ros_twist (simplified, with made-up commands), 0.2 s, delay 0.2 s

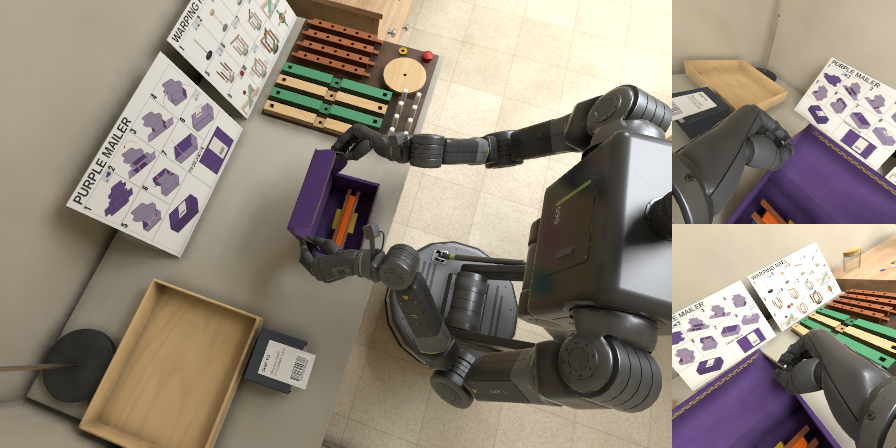R 536 -115 169, 66 52 -54, 63 -78 2, 0, tips 18 42 123, 20 57 127, 3 52 125, -12 46 120, -27 49 109. L 531 112 169, 68 -49 -55, -59 -81 -2, 0, tips 19 -42 123, 20 -57 127, 3 -52 125, -12 -46 120, -28 -49 110. Base. Camera 403 314 999, 9 -30 -95, -95 -30 0

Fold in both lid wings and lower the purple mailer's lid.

right_twist: {linear: {x: 0.030, y: -0.074, z: 0.004}, angular: {x: -0.01, y: 0.01, z: 0.56}}
right_gripper: {position: 0.000}
right_thumb: {thumb_x: -0.008, thumb_y: -0.123, thumb_z: 0.069}
right_index: {index_x: 0.002, index_y: 0.099, index_z: 0.043}
right_middle: {middle_x: -0.005, middle_y: 0.039, middle_z: 0.017}
right_ring: {ring_x: 0.002, ring_y: 0.006, ring_z: 0.003}
right_little: {little_x: 0.000, little_y: 0.000, little_z: 0.000}
left_twist: {linear: {x: 0.025, y: 0.076, z: 0.005}, angular: {x: -0.01, y: 0.00, z: -0.56}}
left_gripper: {position: 0.000}
left_thumb: {thumb_x: -0.005, thumb_y: 0.124, thumb_z: 0.072}
left_index: {index_x: 0.005, index_y: -0.102, index_z: 0.044}
left_middle: {middle_x: -0.009, middle_y: -0.045, middle_z: 0.024}
left_ring: {ring_x: -0.002, ring_y: -0.008, ring_z: 0.003}
left_little: {little_x: 0.000, little_y: 0.000, little_z: 0.000}
cmd_vel: {linear: {x: 0.000, y: 0.000}, angular: {z: 0.00}}
